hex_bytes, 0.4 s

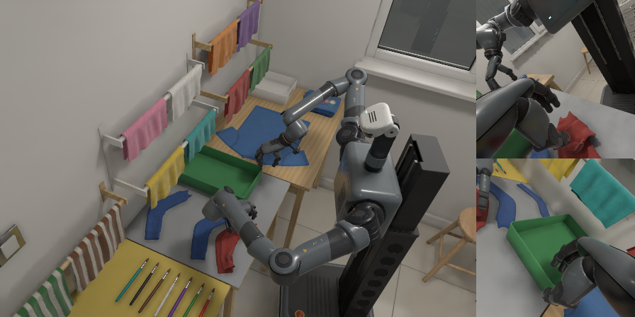R 212 1214 1264, 0 100 0, -100 0 6, 40, tips 17 19 123, 26 75 124, 6 75 124, -15 75 121. L 115 1278 994, 20 97 17, -76 26 -60, 47, tips 17 -15 124, 26 -78 125, 6 -79 125, -15 -79 121. Base. Camera 1346, 5 68 73, 100 -7 0

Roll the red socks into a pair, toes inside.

8008008008008008009588008008008008008008008008008008008007F378985656F7F08065A07FF8418008097B58008007BB8017F77BE800800800800
